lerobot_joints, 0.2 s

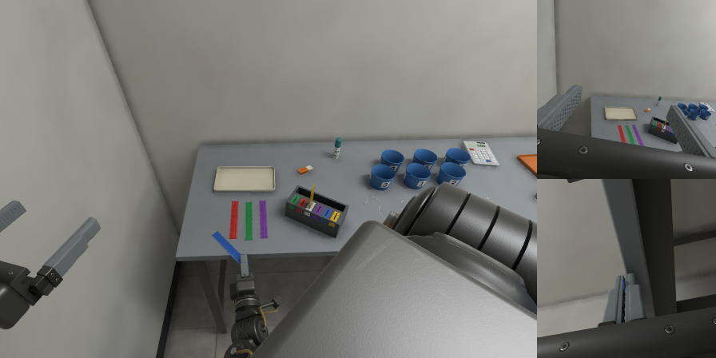R joints 0 -6 -17 53 65 23 -61, 460 -335 1, 77 -64 0, 0 0 -100, 1. L joints 38 13 -25 135 -61 -36 -102, 473 -33 478, 48 -88 -7, -88 -48 0, 110. Torso joints 940. Camera 106 -60 779, 48 -53 -70, -74 -68 0
{"right_j1.pos": -0.5, "right_j2.pos": -6.0, "right_j3.pos": -17.2, "right_j4.pos": 52.7, "right_j5.pos": 64.7, "right_j6.pos": 22.8, "right_j7.pos": -61.0, "right_grip.pos": 1, "left_j1.pos": 38.1, "left_j2.pos": 13.3, "left_j3.pos": -24.8, "left_j4.pos": 134.6, "left_j5.pos": -60.7, "left_j6.pos": -35.9, "left_j7.pos": -101.8, "left_grip.pos": 100, "t1.pos": 939.7}

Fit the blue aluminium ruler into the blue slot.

{"right_j1.pos": -2.0, "right_j2.pos": -3.8, "right_j3.pos": -21.4, "right_j4.pos": 58.3, "right_j5.pos": 66.5, "right_j6.pos": 18.1, "right_j7.pos": -62.7, "right_grip.pos": 0, "left_j1.pos": 37.9, "left_j2.pos": 13.3, "left_j3.pos": -24.8, "left_j4.pos": 134.6, "left_j5.pos": -60.6, "left_j6.pos": -36.0, "left_j7.pos": -102.0, "left_grip.pos": 100, "t1.pos": 940.6}
